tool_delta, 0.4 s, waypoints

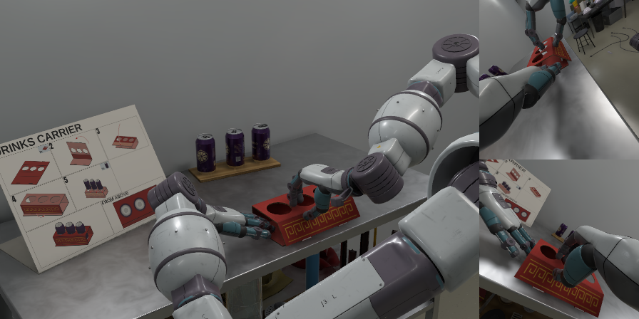R 139 662 1313, -27 89 37, -52 -46 72, 28, tips 22 40 151, 30 87 154, 6 91 154. L -37 758 1249, 8 99 10, -74 13 -66, 35, tips 73 -128 92, 38 -177 119, 6 -190 125. Base. Camera 1530, -1 37 93, 100 2 0

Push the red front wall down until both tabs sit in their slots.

R501503505493500500526t498475503i500500501m500496500 L501506513489502500485i500500500m501530524 B500500500
